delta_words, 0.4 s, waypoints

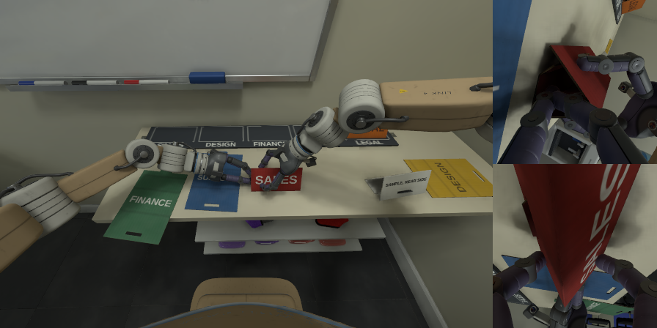R 50 448 323, -51 85 8, 2 11 -99, 50, tips 0 -37 146, 0 29 145. L 26 441 327, 94 35 4, 32 -88 35, 0, tips 0 -18 141, 0 -25 158. Base. Head 0 50. Camera 1239, 0 77 64, 100 0 0

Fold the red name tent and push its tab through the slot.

R right 1 down 4 near 1 tipaway 0 close 16t500505500i500498500 L left 6 up 1 tipleft 2t500478478i500504500 B500500500 E500500
